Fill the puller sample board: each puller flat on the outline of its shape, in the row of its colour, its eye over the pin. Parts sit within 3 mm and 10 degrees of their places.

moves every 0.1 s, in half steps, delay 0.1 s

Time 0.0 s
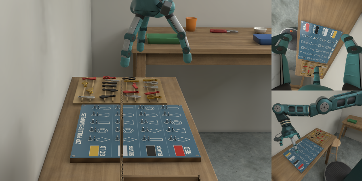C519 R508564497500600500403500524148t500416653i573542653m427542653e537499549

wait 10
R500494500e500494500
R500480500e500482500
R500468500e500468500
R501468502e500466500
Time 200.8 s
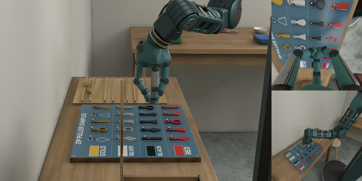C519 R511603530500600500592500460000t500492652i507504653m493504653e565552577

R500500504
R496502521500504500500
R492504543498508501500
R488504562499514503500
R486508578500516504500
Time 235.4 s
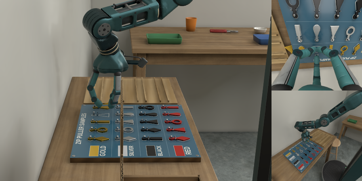C519 R481613548498600491454491412013t500490653i507504653m477513653e529534570

Rm505497500
Rm505497500
Rm505497500
Ri497498499m505497500
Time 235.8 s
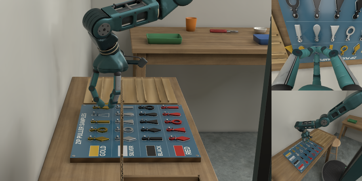C519 R481613548498600491454491412009t500490653i506504653m483510653e529534570

Rm505497499
R497496503498492501500m505497499
R496490511494478501500i498499499m505497500
R503486521490466502500
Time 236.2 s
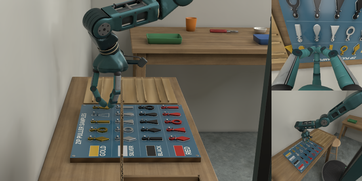C519 R481613548498599490458490410004t500489653i505503653m488507652e530536572

R514486531487460506500m504498500
R528490540485460506500m505497500
R543492542483462505500m505497499
R551494541483468505500t500505498i492496496m507496496
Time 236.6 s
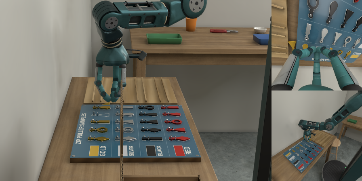C519 R485610555499598479486479403001t500489653i506503653m492505654e544549582

R552496538485476505500t500515492i480488486m518489486
R544502531487482501500t500525484i469482472m530483473
R531510521491490500500t500519488i474485479m524486481
R518512512494496501500t500511493i482490487m515491489
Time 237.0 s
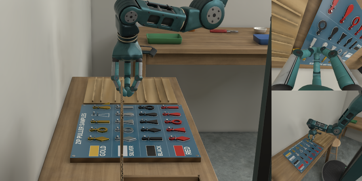C519 R496610562501595469503469405000t500493651i505503653m494503652e556556591

Rt500504497i490494494m507496495
Rt500500499i496498497m502499498
Rt500500499m502499498
hold
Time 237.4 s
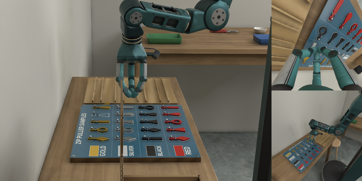C519 R497611563501594467504467406000t500491651i506503653m492504652e558556591

Rt500484500i501501499m501500499
hold
Rt500482501
Rt500479501
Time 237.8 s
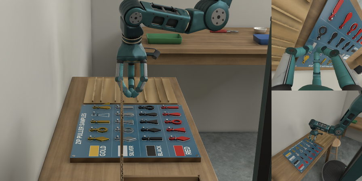C519 R497611563501594467504467406012t500475651i507504652m492505652e557556591

Rt500479501i499499499m502499500
hold
hold
Rm502499499
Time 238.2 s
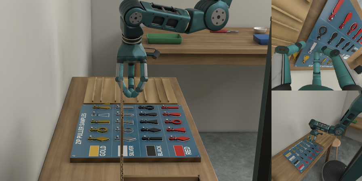C519 R497611563501594467504467406025t500454652i507504652m493504652e557556591

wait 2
R500514500
R500528500
R501530502
R500524500500498500500
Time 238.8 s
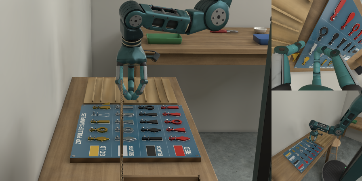C519 R497615563501594467504467406025t500454652i507504652m493504652e558556591

R500516500
R500508500
R500504504
R500502511
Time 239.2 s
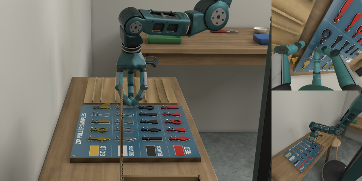C519 R497618563502594467504467406025t500454652i507504652m493504652e558556591

R500500515
R500500515
R499500518
R500500520t500496500
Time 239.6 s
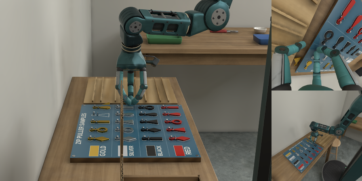C519 R497618566502594467504467406023t500457652i507504652m493504652e558556593

R501502517t500492501
R499502513t500489501
Rt500487501
R501502502t500485501
